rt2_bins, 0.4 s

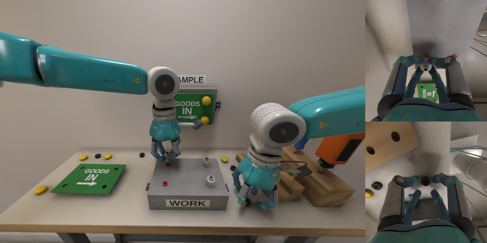R 378 -177 32, 0 -1 -100, -56 83 0, 34, tips 0 -23 123, 23 0 123, 0 24 123, -24 0 123. L 460 47 97, 0 0 -100, -72 -70 0, 16, tips 0 15 122, 15 0 122, 0 -15 121, -14 0 122. Base. Head 0 25. Camera 168 0 348, 91 0 -42, 0 -100 0

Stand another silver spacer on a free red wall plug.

0 128 128 128 128 128 128 186 128 128 128 128 128 128 128 128 128 128 128 128 127 128 116 126 128 130 251 128 128 128 128 128 128 128 128 128 128 128 128 128 128 128 128 128
